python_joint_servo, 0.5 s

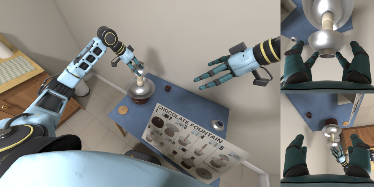R joints 75 60 -47 115 99 -88 -95, 466 -168 1208, 27 46 -85, -87 50 0, 112, tips 18 -66 131, 19 66 131, -19 66 131, -19 -66 131. L joints 56 42 -38 98 73 -85 -100, 573 160 1110, 35 -44 -83, 77 64 -1, 112, tips 18 66 131, 19 -66 131, -19 -31 136, -19 31 136. Torso joints 773. Base. Camera 126 18 1464, 57 15 -80, 26 -97 0
right.servo_j([1.311, 1.046, -0.819, 2.007, 1.730, -1.538, -1.666])
right.gripper.move(0.112)
right.move_thumb(0.018, -0.066, 0.131)
right.move_index(0.019, 0.066, 0.131)
right.move_middle(-0.019, 0.066, 0.131)
right.move_ring(-0.019, -0.066, 0.131)
left.servo_j([0.972, 0.729, -0.656, 1.711, 1.276, -1.483, -1.749])
left.gripper.move(0.112)
left.move_thumb(0.018, 0.066, 0.131)
left.move_index(0.019, -0.066, 0.131)
left.move_middle(-0.019, -0.031, 0.136)
left.move_ring(-0.019, 0.031, 0.136)
torso.move(0.773)
base.move(0.000, 0.000, 0.000)

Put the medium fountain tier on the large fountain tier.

right.servo_j([1.311, 1.046, -0.819, 2.006, 1.730, -1.537, -1.668])
left.servo_j([0.937, 0.734, -0.664, 1.718, 1.253, -1.445, -1.755])
left.move_middle(-0.019, -0.011, 0.132)
left.move_ring(-0.019, 0.012, 0.132)
